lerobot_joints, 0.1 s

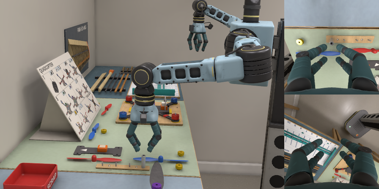R joints 118 98 -92 120 -80 114 70, 326 -422 255, 0 0 -100, -70 71 0, 42, tips 19 -29 131, 19 29 131, -19 29 131, -19 -29 131. L joints 94 107 -103 107 -94 81 15, 317 531 71, -1 0 -100, 97 26 -1, 21, tips 18 19 131, 19 -18 131, -19 -19 131, -19 19 131. Torso joints 723. Base. Camera 9 1534 509, 29 -92 -26, -95 -31 2
{"right_j1.pos": 118.2, "right_j2.pos": 97.9, "right_j3.pos": -92.0, "right_j4.pos": 120.2, "right_j5.pos": -79.8, "right_j6.pos": 114.1, "right_j7.pos": 70.0, "right_grip.pos": 38, "right_thumb_x.pos": 18.6, "right_thumb_y.pos": -29.2, "right_thumb_z.pos": 130.6, "right_index_x.pos": 18.6, "right_index_y.pos": 29.0, "right_index_z.pos": 131.4, "right_middle_x.pos": -18.6, "right_middle_y.pos": 29.0, "right_middle_z.pos": 131.4, "right_ring_x.pos": -18.6, "right_ring_y.pos": -28.9, "right_ring_z.pos": 131.4, "left_j1.pos": 93.9, "left_j2.pos": 107.0, "left_j3.pos": -103.4, "left_j4.pos": 107.0, "left_j5.pos": -93.7, "left_j6.pos": 81.3, "left_j7.pos": 15.2, "left_grip.pos": 19, "left_thumb_x.pos": 18.3, "left_thumb_y.pos": 18.9, "left_thumb_z.pos": 131.5, "left_index_x.pos": 18.6, "left_index_y.pos": -18.5, "left_index_z.pos": 130.8, "left_middle_x.pos": -18.6, "left_middle_y.pos": -18.8, "left_middle_z.pos": 130.9, "left_ring_x.pos": -18.6, "left_ring_y.pos": 18.8, "left_ring_z.pos": 130.7, "t1.pos": 722.6, "forward.pos": 0.0, "left.pos": 0.0, "turn_left.pos": 0.0}

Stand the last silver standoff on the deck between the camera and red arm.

{"right_j1.pos": 118.2, "right_j2.pos": 97.9, "right_j3.pos": -92.0, "right_j4.pos": 120.2, "right_j5.pos": -79.8, "right_j6.pos": 114.1, "right_j7.pos": 69.9, "right_grip.pos": 38, "right_thumb_x.pos": 18.6, "right_thumb_y.pos": -29.9, "right_thumb_z.pos": 131.2, "right_index_x.pos": 18.6, "right_index_y.pos": 29.3, "right_index_z.pos": 131.4, "right_middle_x.pos": -18.6, "right_middle_y.pos": 29.3, "right_middle_z.pos": 131.4, "right_ring_x.pos": -18.6, "right_ring_y.pos": -29.3, "right_ring_z.pos": 131.4, "left_j1.pos": 92.2, "left_j2.pos": 106.1, "left_j3.pos": -105.9, "left_j4.pos": 106.1, "left_j5.pos": -94.2, "left_j6.pos": 77.1, "left_j7.pos": 15.2, "left_grip.pos": 19, "left_thumb_x.pos": 18.3, "left_thumb_y.pos": 19.7, "left_thumb_z.pos": 130.6, "left_index_x.pos": 18.6, "left_index_y.pos": -18.8, "left_index_z.pos": 130.9, "left_middle_x.pos": -18.6, "left_middle_y.pos": -18.3, "left_middle_z.pos": 130.9, "left_ring_x.pos": -18.6, "left_ring_y.pos": 19.1, "left_ring_z.pos": 130.8, "t1.pos": 722.6, "forward.pos": 0.2, "left.pos": 0.1, "turn_left.pos": 0.0}
